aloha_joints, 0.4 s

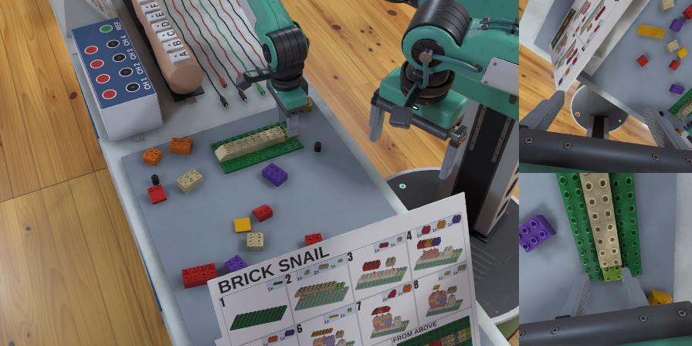R joints 106 75 -120 139 -98 77 -90, 366 -317 64, 0 2 -100, -44 -90 -1, 43. L joints 118 24 -91 97 116 -97 74, 521 48 349, 1 0 -100, 0 -100 0, 110. Torso joints 533. Base. Camera 1126 306 1020, -48 -45 -75, -66 75 -3
[2.053, 0.428, -1.590, 1.701, 2.023, -1.686, 1.297, 1.00, 1.852, 1.316, -2.097, 2.429, -1.712, 1.339, -1.576, 0.39, 0.533, 0.000, 0.000, 0.000]

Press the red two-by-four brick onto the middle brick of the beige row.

[2.053, 0.427, -1.590, 1.702, 2.023, -1.686, 1.299, 1.00, 1.819, 1.089, -2.008, 2.197, -1.593, 1.320, -1.572, 0.44, 0.533, 0.000, 0.000, 0.000]
